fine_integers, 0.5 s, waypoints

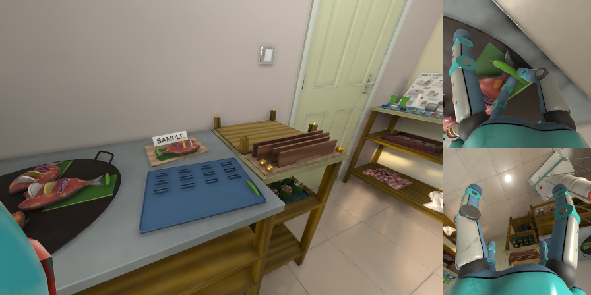R 301 -379 423, 0 0 -100, 0 100 0, 126, tips 0 -73 123, 72 0 123, 0 72 123, -72 0 123. L -141 771 24, 1 0 -100, -88 48 0, 6, tips 0 10 122, 84 0 118, 0 -10 123, -84 0 117. Base. Head 40 27. Camera 146 59 332, 68 57 -45, 64 -77 0
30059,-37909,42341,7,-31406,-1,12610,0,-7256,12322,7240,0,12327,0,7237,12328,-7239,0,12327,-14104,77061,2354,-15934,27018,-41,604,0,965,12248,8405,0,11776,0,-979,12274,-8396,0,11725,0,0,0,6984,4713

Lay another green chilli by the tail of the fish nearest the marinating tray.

30094,-37887,42396,5,-31400,-9,12610,0,-7253,12323,7235,0,12329,0,7235,12329,-7235,0,12329,-14131,77057,2294,-15896,27039,43,0,0,815,12198,8396,0,11783,0,-728,12173,-8394,0,11722,1,7,-2,6979,4712
